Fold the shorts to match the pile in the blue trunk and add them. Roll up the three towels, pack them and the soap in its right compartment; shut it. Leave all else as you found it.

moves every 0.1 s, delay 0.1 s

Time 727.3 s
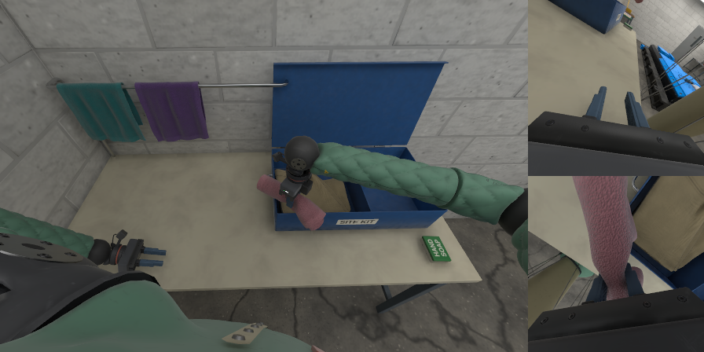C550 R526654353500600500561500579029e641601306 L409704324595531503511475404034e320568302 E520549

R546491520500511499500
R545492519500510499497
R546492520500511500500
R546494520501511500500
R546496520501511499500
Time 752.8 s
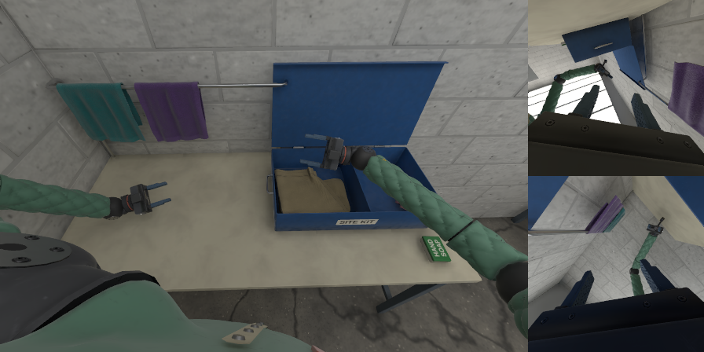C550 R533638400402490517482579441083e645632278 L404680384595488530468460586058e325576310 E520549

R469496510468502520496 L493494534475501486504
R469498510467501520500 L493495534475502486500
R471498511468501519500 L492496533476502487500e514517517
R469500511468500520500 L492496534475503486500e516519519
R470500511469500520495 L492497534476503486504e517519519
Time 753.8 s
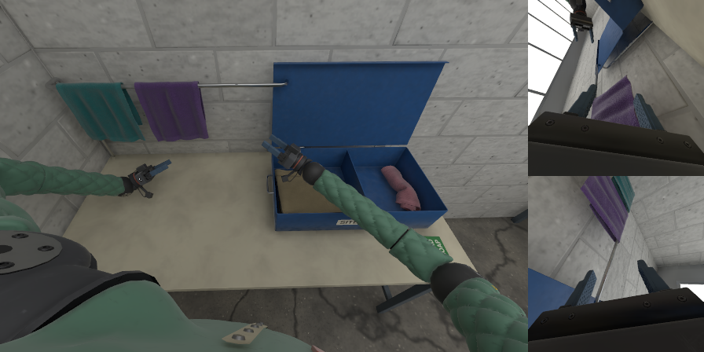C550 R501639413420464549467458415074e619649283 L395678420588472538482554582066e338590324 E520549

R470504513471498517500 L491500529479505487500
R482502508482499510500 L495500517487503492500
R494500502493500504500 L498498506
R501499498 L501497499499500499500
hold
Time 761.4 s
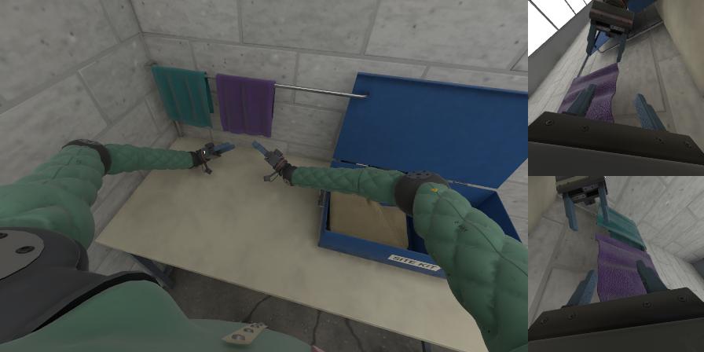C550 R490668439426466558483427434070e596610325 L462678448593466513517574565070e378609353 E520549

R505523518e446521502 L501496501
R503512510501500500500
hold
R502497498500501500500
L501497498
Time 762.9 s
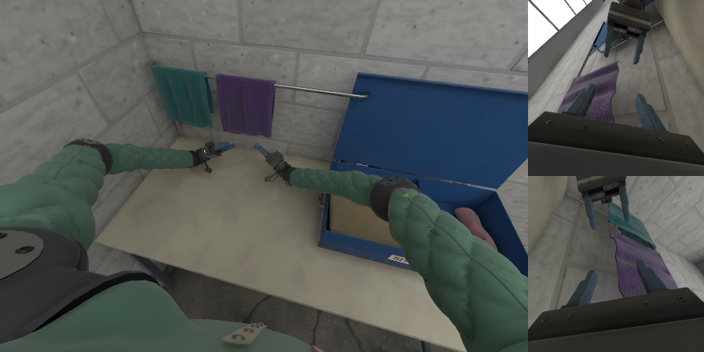C550 R491676445426466558482427434070e582616325 L462678449593466513517573566070e378609353 E520549

R505483514 L506481515
R505483513 L506482515
R505483513 L504482514
R505483512 L504481514
R504483511 L505481515
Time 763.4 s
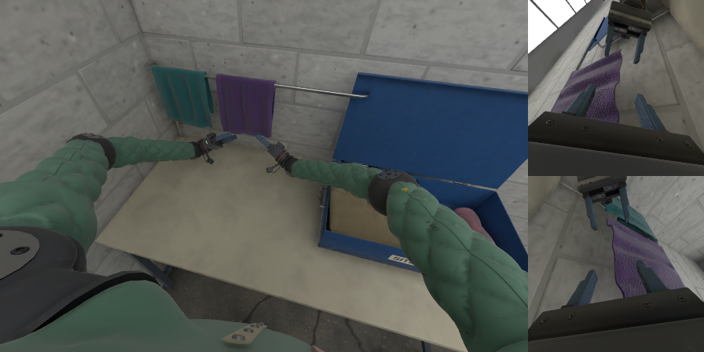C550 R493668453426466558482427434070e581613327 L464670457593466513517573566070e381607356 E520549

R505484511 L505483514
R503489506 L504488508
hold
hold
R501498497500500500495 L500498498501500500495
hold
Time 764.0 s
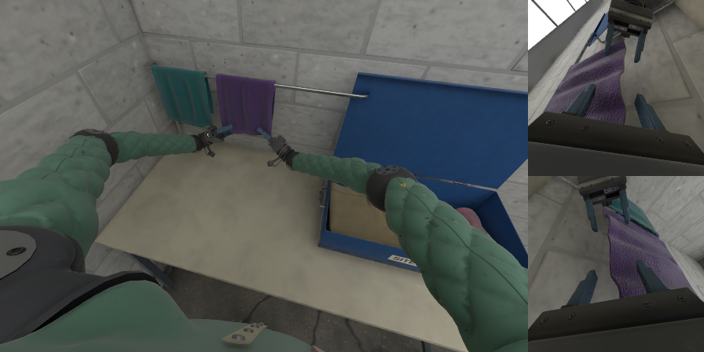C550 R495664457426466558482427434070e579610328 L466665463593466513517573566070e383605358 E520549

L501498498
R501498497500500500495 L501498498500500500495
hold
R502498497500500500495 L501498498500500500495
hold
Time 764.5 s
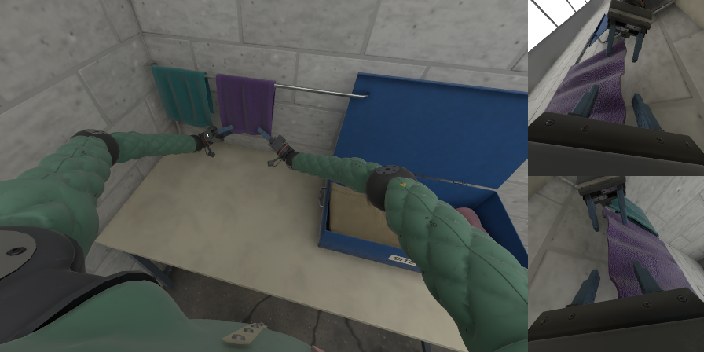C550 R495663458426466558483427434060e579610329 L466665463593466513518573566060e383605358 E520549

R501498497500500500495 L501497498500500500495
hold
R500498497500500500495 L500497498500500500495
L500498498
R501498497500500500495 L500498498500500500495
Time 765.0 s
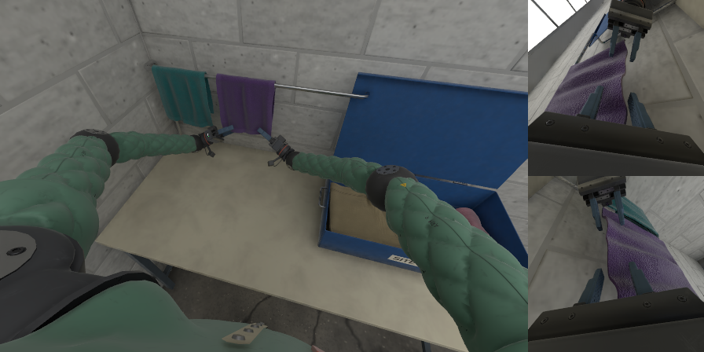C550 R495663458426466557483427434045e579610329 L466664462593466513518573566045e383605358 E520549

hold
R502498497500500500495 L501498499500500500495
R501499497
R501499497500500500495 L501498498500499500495
hold
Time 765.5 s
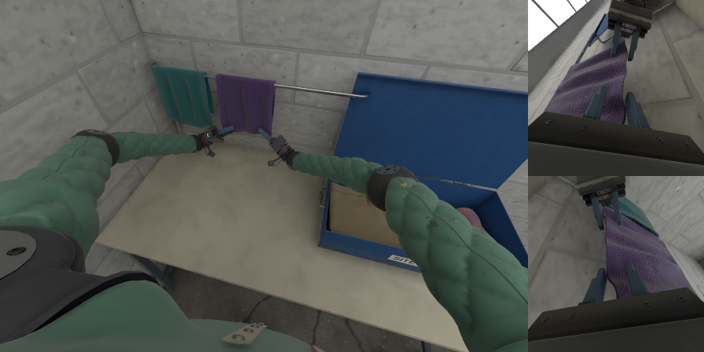C550 R495664458426466557483427434035e579610329 L466665463593466512518573566035e383605358 E520549

R501497497500501500495 L500497498500500500495
hold
R501498498500500500495 L501498498500500500495
L501498498
R500498497500500500495 L501498498500500500495
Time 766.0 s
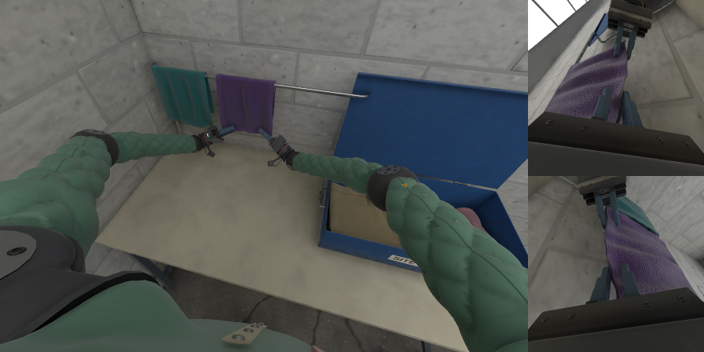C550 R495663458426466558482427434020e579610329 L466665463593466513518573566020e383605358 E520549

hold
R502498497500500500495 L501498498500500500495
hold
R501498497500500500497 L500497498500500500497
hold
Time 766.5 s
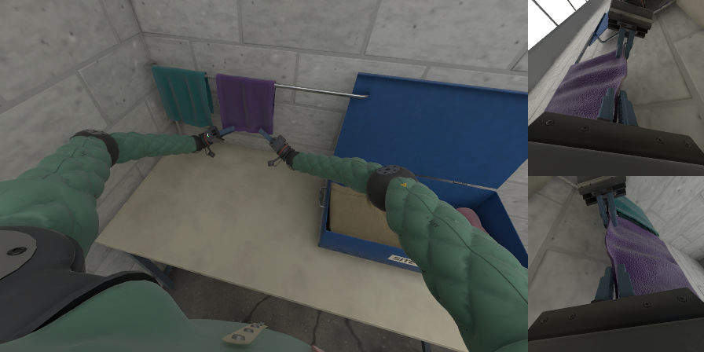C550 R495663458426466558483427434010e579610329 L466665462593466513518573566010e383605358 E520549

R501498497500500500497 L500498499501500500497
hold
R501499497 L501498498
hold
hold
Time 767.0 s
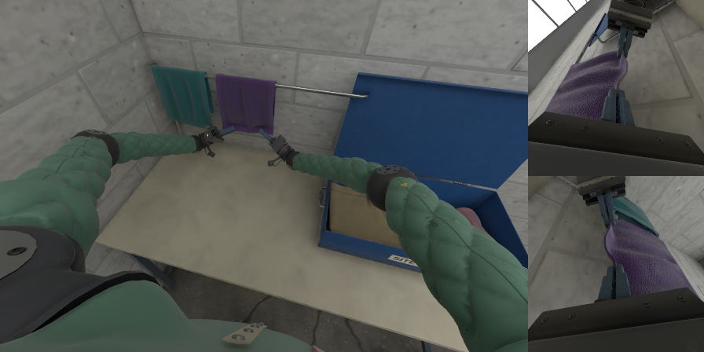C550 R495664458426466558483427434003e579610328 L466665463593466513518573566003e383605358 E520549

R501497497500500500505 L501497498500500500505
hold
R501498497
hold
hold
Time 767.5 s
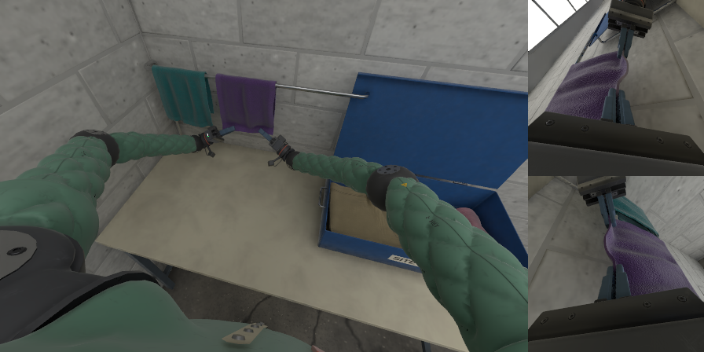C550 R495663458426466558483427434004e579610329 L466664462593466513518573566004e383605358 E520549

hold
hold
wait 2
R502498497 L500497498
hold
hold
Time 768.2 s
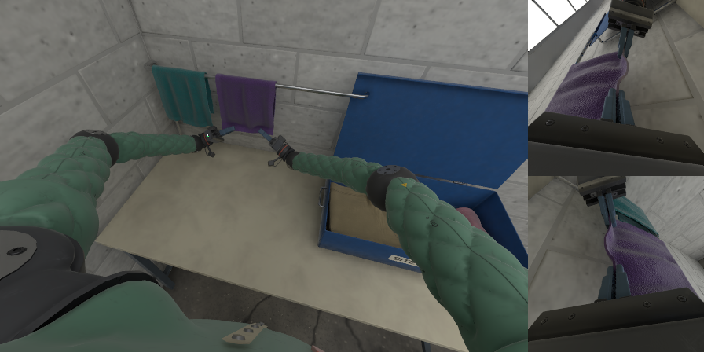C550 R495664457426466558483427434004e579610328 L466664462593466513518573566004e383605358 E520549

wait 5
R499493487e497499501 L499492489499500501500
R498488475499501501500e518492501 L498485480498500501500e487491497
R499484468498500501500 L496481475498500501500e482487495
R500484468498499501500 L499482474498500501500
R502485470498499500500 L500483474498500501500
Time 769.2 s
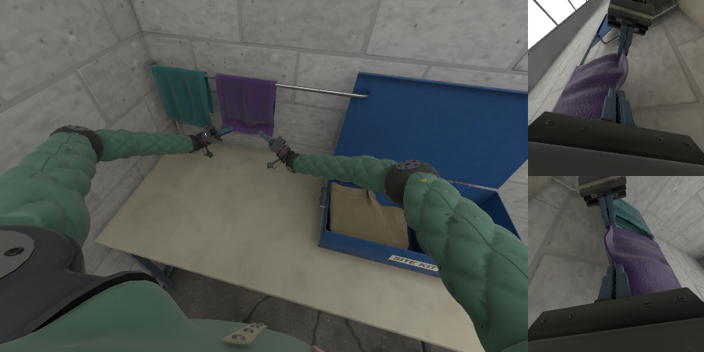C550 R494660450427466559483425436004e591605328 L465660456593467514517575564004e374599354 E520549

R503486473498500500500 L502484475498501500500
R506485474498500501500 L504484476497501500500
R507485474498500501500 L505485475
R508484473498499501500e520493494 L506484474498500501500
R507485474498499501500e517493495 L505485475498500501500
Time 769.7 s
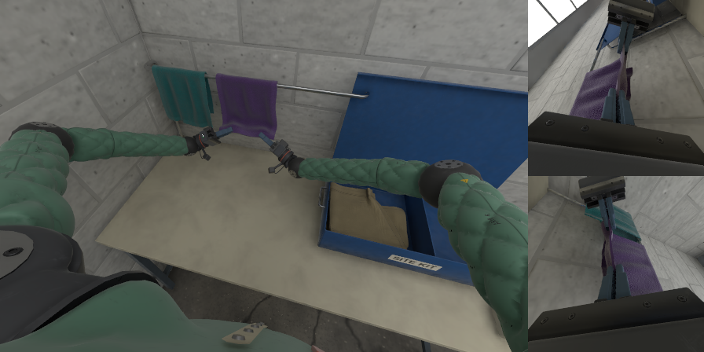C550 R496653437427468560483423439004e609601324 L466653444594468515517577561004e362592349 E520549

R504489483e507495498 L503489483
R502495492
R501498499500500500500
hold
hold
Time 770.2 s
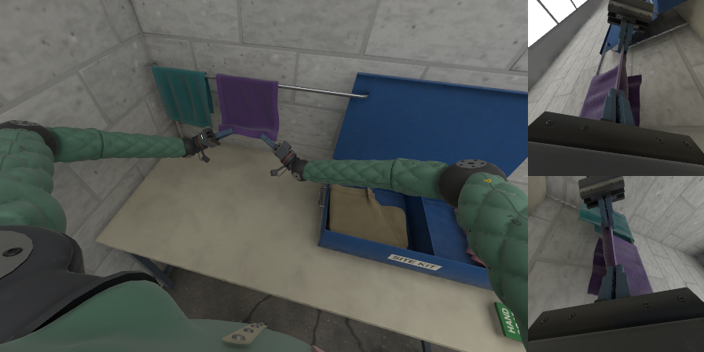C550 R497649431426469560484422440004e616598323 L467649439594469515516579560004e356589346 E520549

hold
hold
hold
hold
R501499498
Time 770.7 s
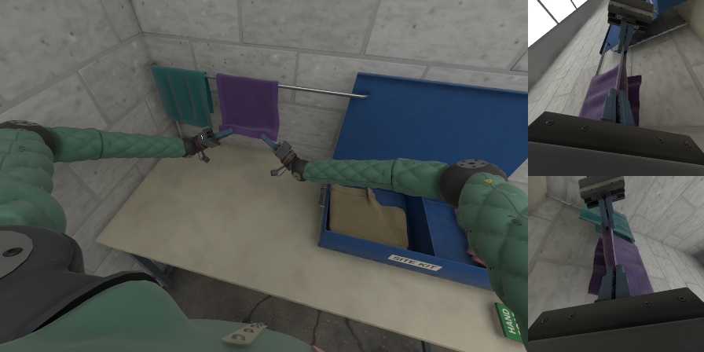C550 R498649430427469560484422440004e616598322 L467649438594469515516579560004e356589346 E520549

R501499498
hold
hold
hold
R499498498 L499497498
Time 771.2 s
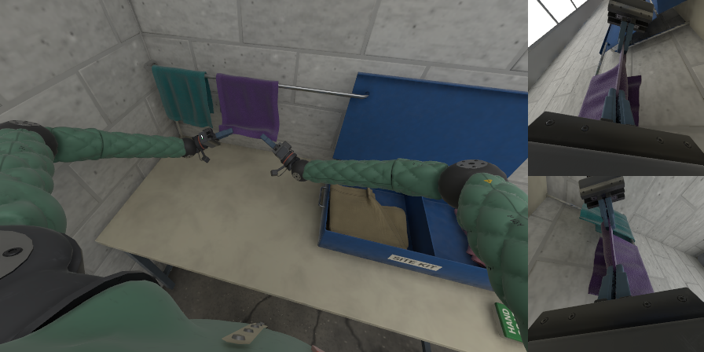C550 R498649430427469560484421440004e616598322 L467649438594469515516579560004e356589346 E520549

R496498499 L495498498500499500500 B500500498
R491498499499499500500 L490498498 B500499494
R487498499499498500500 L486498498499498500500 B499499491
R483498499500497500500 L482497498500498500500 B499498489
R478498499500497500500e472502512 L477498497500497500500 B499498487
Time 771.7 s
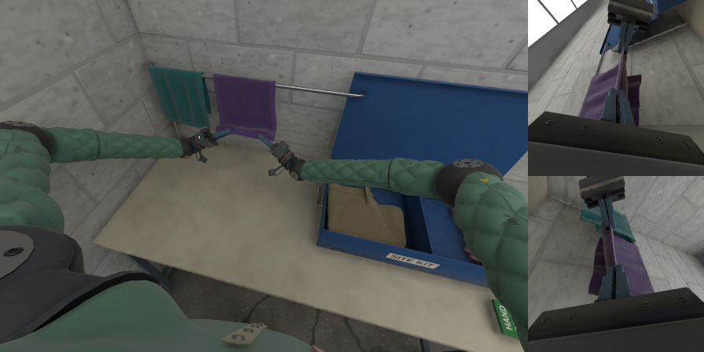C550 R494649431426469560485421441004e614599323 L464649438594469517515579560004e355588344 E520549

R474498500500497500500e468502513 L472498496500497500500 B499497484
R471498500500497500500e467503512 L469498496500496500500 B498497482
R468499498500496500500e465505511 L466498495500496500500 B498497480
R465498498500496500500e462505512 L465498494500496500500 B498497478
R464498498500496500500e460504512 L462498493500495500500 B498497477
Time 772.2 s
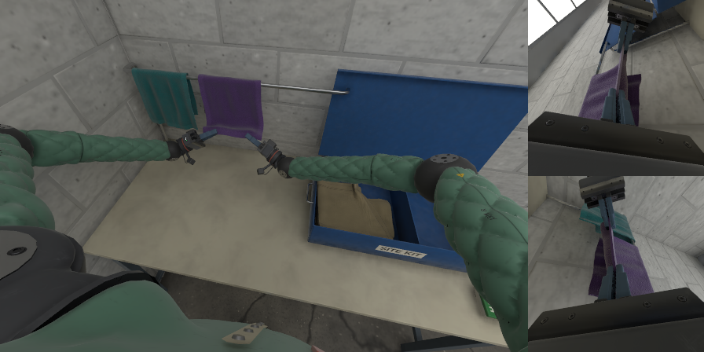C550 R480649431422469555489421439004e603599327 L449649437592469523512579560004e348586338 E520549

R463499498500495500500e458504511 L461499492500495500500 B498496476
R461498496500495500500e457504510 L460498491500495500500 B498496475
R461498495500495500500e456504509 L461498491500495500500 B498496475
R463498495500496500500e457505507 L462498491500495500500 B498497477
R464498495500496500500e457505506 L462498490500496500500 B498497477
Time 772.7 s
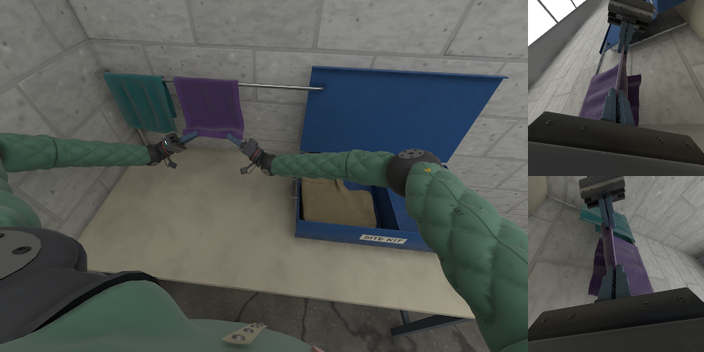C550 R460649431418469547494421438004e587599332 L429649434590469531506579561004e339581329 E520549

R464498494499496500500e457506506 L463498489500496500500 B498496477
R467498494499496500500e460504504 L466498490500496500500 B498496479
R470498493500496500500e461504503 L470497490500496500500 B498497481
R474498494500497500500e463505502 L473497490500496500500 B498498482
R476498494500497500500 L476498491500497500500 B499498484
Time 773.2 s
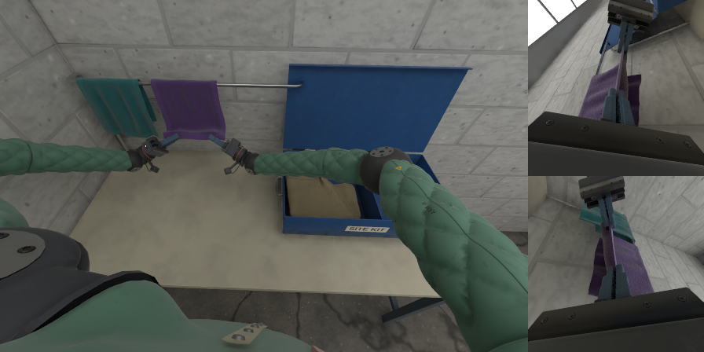C550 R442649429414469541499421438004e573600335 L411649429587469537502579561004e333576322 E520549

R481498494500497500500 L480498492500497500500 B499498487
R485499495 L485499494 B499498490
R490499496500499500500 L490499495500499500500 B499499493
R495498496 L494498496 B500499496
R498498497 L497498497
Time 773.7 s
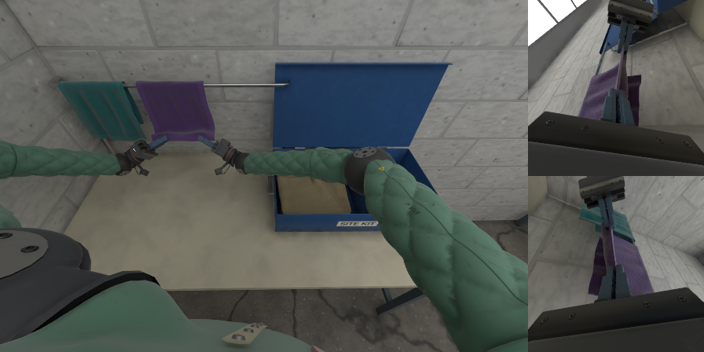C550 R433649427413469538501421438004e564600335 L401649426586469541499579562004e331574318 E520549

hold
hold
hold
R501497498
hold
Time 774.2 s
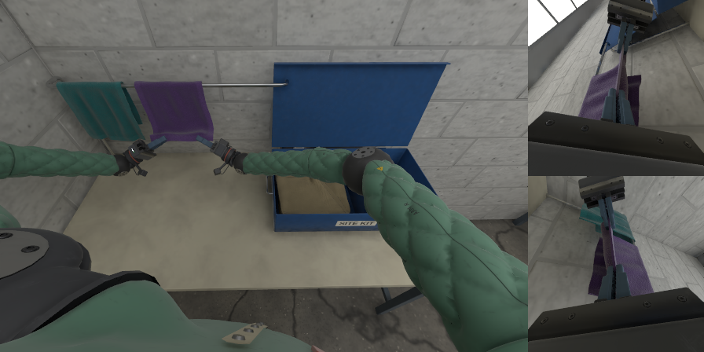C550 R432649427413469537501421438004e564600335 L401649426586469541499579562004e330573317 E520549

hold
hold
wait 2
R511494484 L511494485
R522490470500499500500 L521490471500501501500
R529488463500499499500e539493499 L526486463
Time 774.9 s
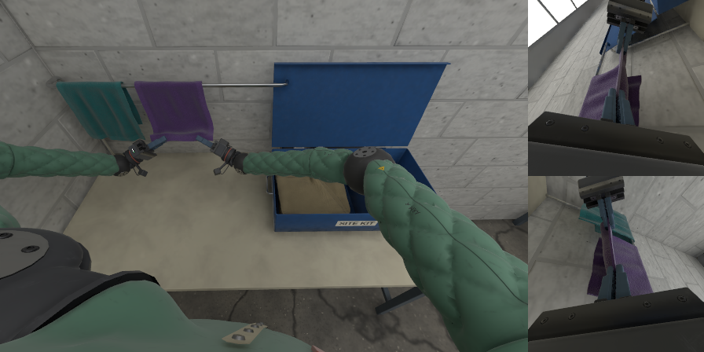C550 R433648425413469538501421438004e568600335 L402649424586469541499579561004e330573316 E520549

R528487462500498499500e535492498 L526486463
R527488463e533493497 L525488464500501501500
R526490464e534495494 L524490465
R525490465500498500500e531495494 L524490466500502501500
R525489465e531494493 L524490465
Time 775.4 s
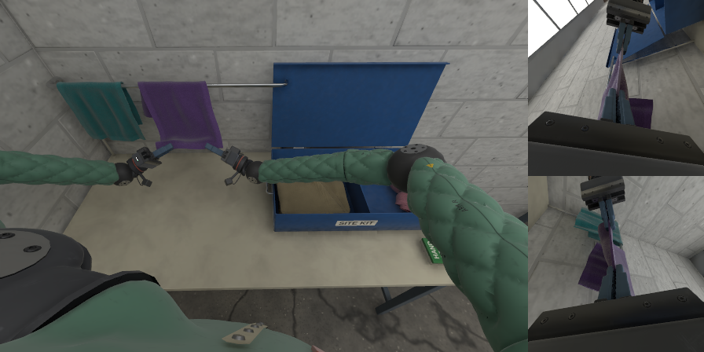C550 R446643408412471537501421439004e591596333 L415643407587471540498579561004e324565309 E520549

R526489465501499499500e532493492 L525490464
R527489464501499499500e531494491 L525489464500501500500
R527488464e530494490 L524489464500501501500
R525489464500499500500e527495490 L524490465500501501500
R524490465500499500500 L523491465500501501500
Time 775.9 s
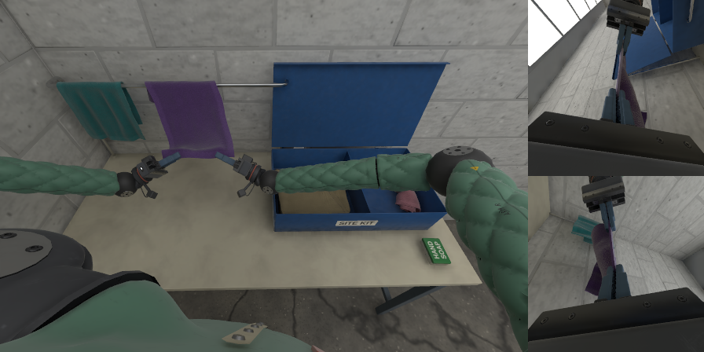C550 R459638390411472535501421438004e611593327 L427638390588472539498579561004e321561303 E520549

R524491466500498499500 L523491466
R524490467 L522490467500502501500
R524488469e523490490 L522489469
R522486474501498499500 L521487474501502501500
R519483482 L518484481502502501500
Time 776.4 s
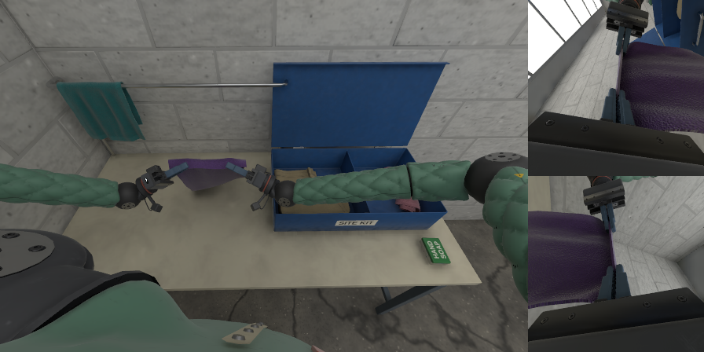C550 R471634374410473534501421439004e627590320 L439634373589473537498579561004e319557300 E520549

R516480492502497498500 L514480492502503502500
R513476501503497497500 L511476501502503503500
R509472511504496497500e499462510 L508472511503504504500
R507468517504496497500 L505469517504504504500
R505467521505495496500 L503469521504504504500
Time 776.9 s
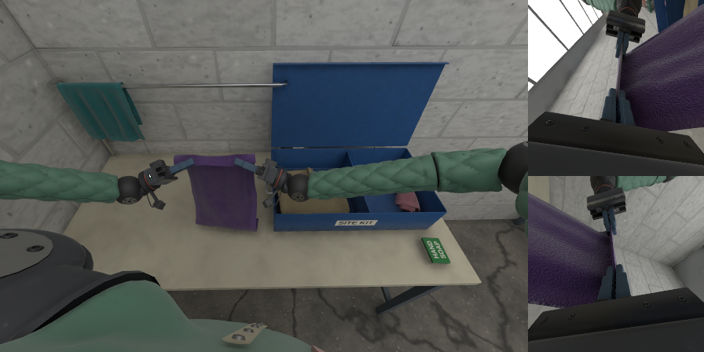C550 R477624372407475528501423436004e634577320 L446623371592475532498577564004e318554298 E520549

R505468523505495496500 L502468523505505504500
R503468526505495496500e485454514 L501468526505505505500
R501470527505495495500e480454515 L499469528505505505500
R498472529505495494500e474456516 L496472531505505506500
R496475532506495494500e470460516 L494474533506505506500
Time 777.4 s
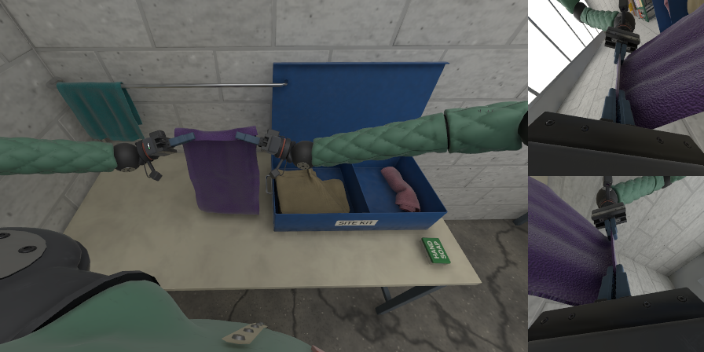C550 R479608385403480517502429430004e629555325 L447608384596481522498571570004e317551296 E520549

R494477535506494494500e464462517 L491477536506505507500
R492478536506494493500e458465518 L489478537506506507500
R491479537507494492500e455467517 L488479538506506508500
R491480537507494492500e454474516 L487480538506506508500
R491479539507494492500e451476515 L487479539506506508500
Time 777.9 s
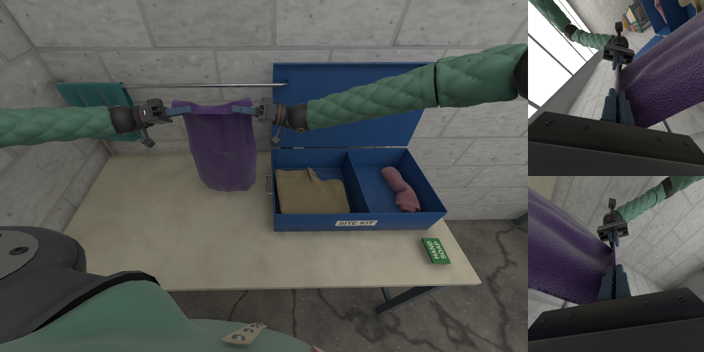C550 R475597402401491505502436423004e614534331 L444597402599491510498564577004e320553301 E520549

R492480536506495493500e452482514 L488480536506506507500
R495486522504497496500 L492486523504503505500
hold
hold
hold
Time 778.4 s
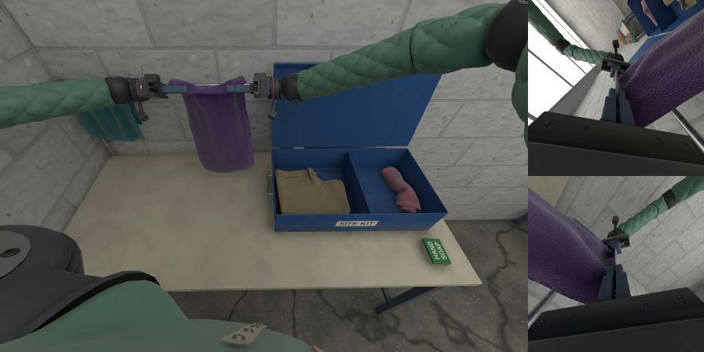C550 R471591416400500497502442418004e600525334 L440591415600500502498558582004e323556307 E520549

hold
hold
hold
hold
hold
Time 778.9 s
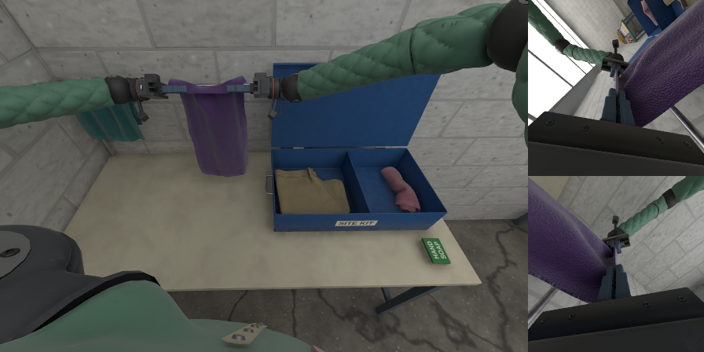C550 R470590416400500498502442418004e599525335 L440591416600500503498558582004e323556307 E520549

hold
hold
hold
L498498499
hold
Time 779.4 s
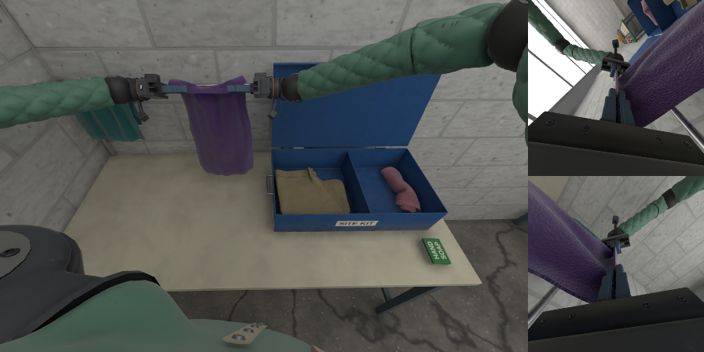C550 R471590416400500498502442418004e599525335 L440591415600500503498558582004e323556307 E520549

hold
hold
R503499499
hold
hold
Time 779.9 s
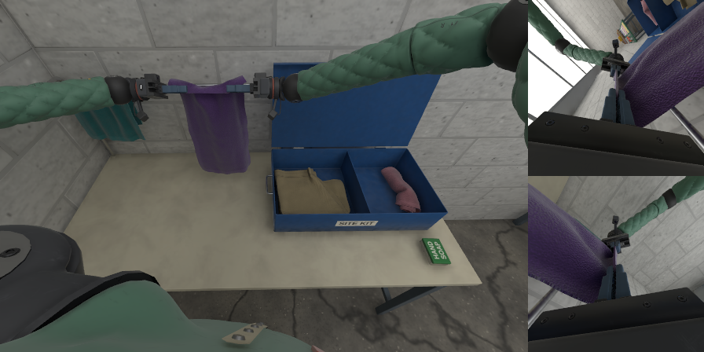C550 R470591416400500498502442418004e599525335 L440591415600500503498558582004e323556307 E520549

hold
hold
hold
hold
hold
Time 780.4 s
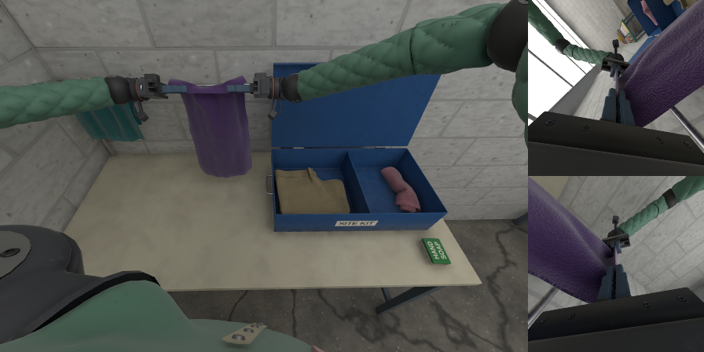C550 R471591416400500498502442418004e599525335 L440591415600500503498558582004e323556307 E520549

hold
hold
hold
hold
hold
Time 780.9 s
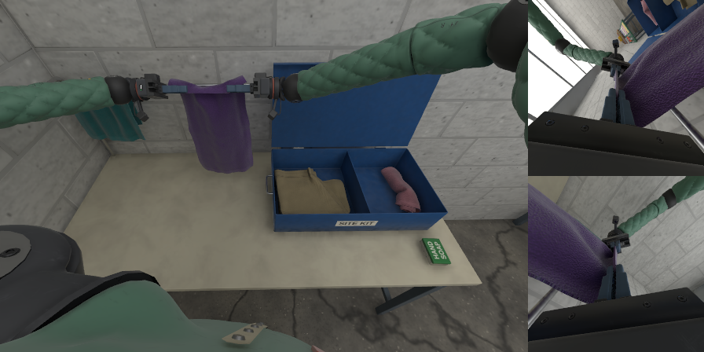C550 R471591416400500498502442418004e599525335 L440591415600500503498558582004e323556307 E520549

hold
hold
hold
hold
hold
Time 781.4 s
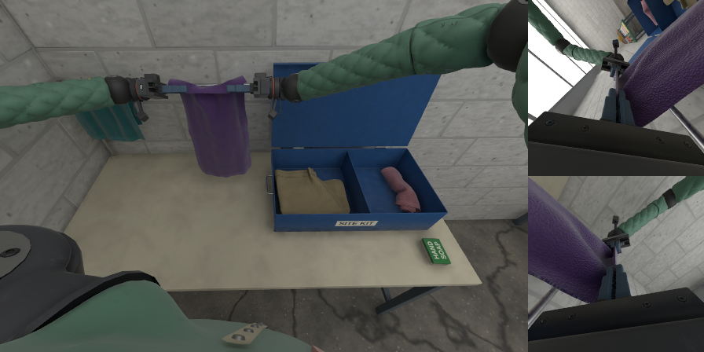C550 R471591416400500498502442418004e599525335 L440591415600500503498558582004e323556307 E520549

hold
hold
hold
hold
hold
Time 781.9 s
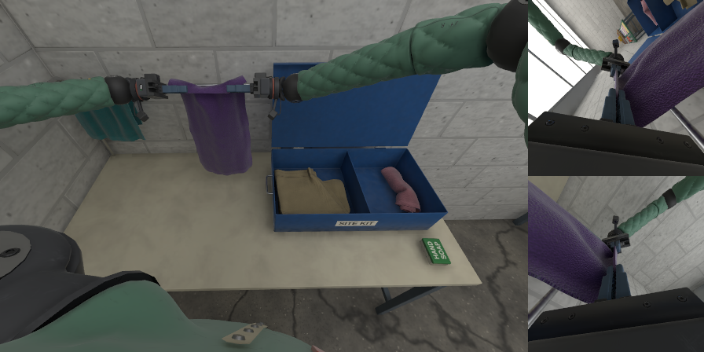C550 R471591416400500498502442418004e599525335 L440591415600500503498558582004e323556307 E520549

hold
hold
hold
hold
hold
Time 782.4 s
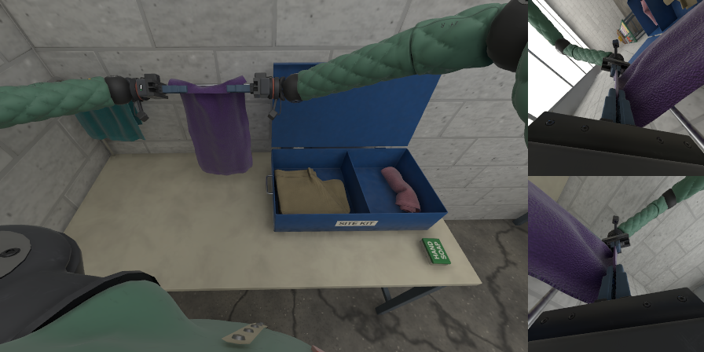C550 R471591416400500498502442418004e599525335 L440591415600500503498558582004e323556307 E520549

hold
hold
hold
hold
hold
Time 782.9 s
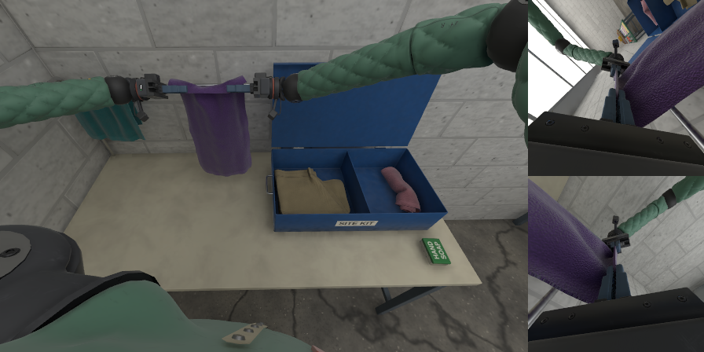C550 R471591416400500498502442418004e599525335 L440591415600500503498558582004e323556307 E520549

hold
hold
hold
hold
hold
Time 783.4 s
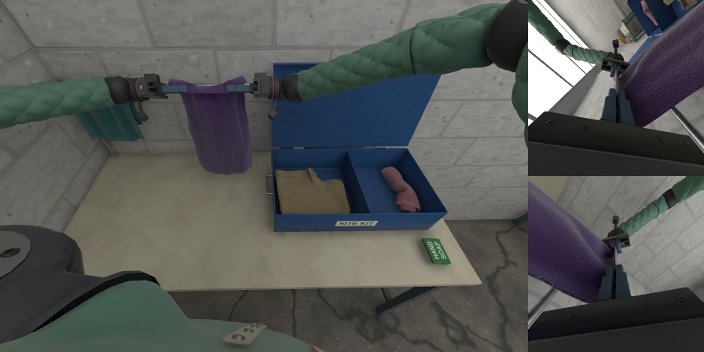C550 R471591416400500498502442418004e599525335 L440591415600500503498558582004e323556307 E520549

hold
hold
hold
R501505500502503503500 L496505500502498497500
R498512501503505507500 L494512502504496493500
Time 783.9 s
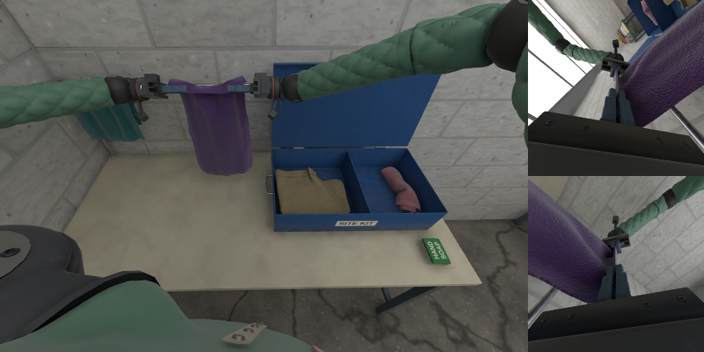C550 R471591416400500498502442418004e599525335 L440591415600500503498558582004e323556307 E520549

R497516502504506510500 L493516503504494491500
R498516503504506510500 L494515503504494490500
R498517501505506510500 L494516501505494491500
R497517498505506509500e494546505 L495517499506494492500
R498520495506505508500 L495520496507495493500
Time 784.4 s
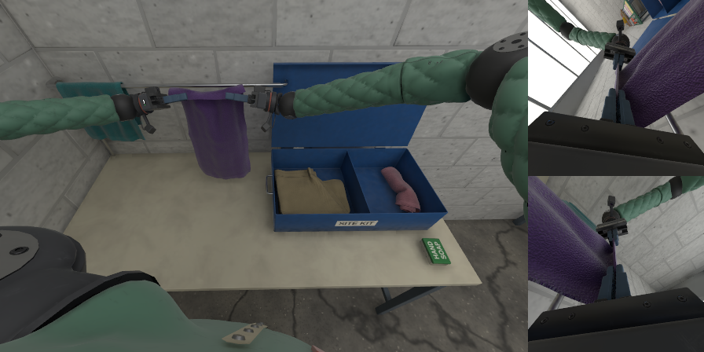C550 R468598418401485506502448415004e604544336 L437598417598485511499552585003e323559308 E520549

R498522493507503506500 L495522494508497494500
R499524490508502504500 L496523491508498496500
R499524487510502503500 L498524487509499498500
R501524483510501501500e492529501 L499523482510499500500
R501524478511500500500e493523500 L500524478511500501500
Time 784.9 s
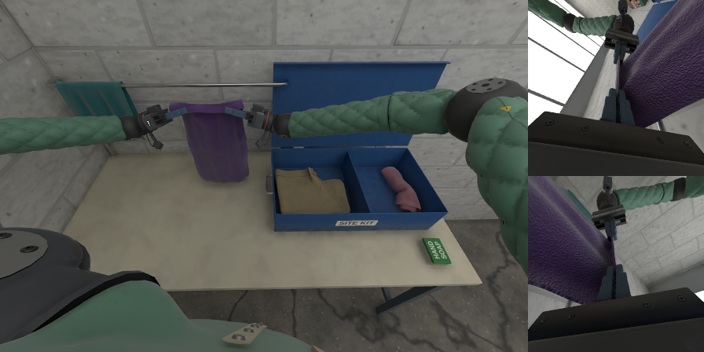C550 R467609415404475509502460409004e605561336 L435610414596474513498540591003e324562310 E520549

R501522475512500499500e496519499 L500522475512500502500
R501523472513500498500e497519499 L500522472512501503500
R501523470513500498500e499518498 L499521471513500503500
R500521471512500498500 L499521472512500503500
R500523471512499498500 L499522472512501503500
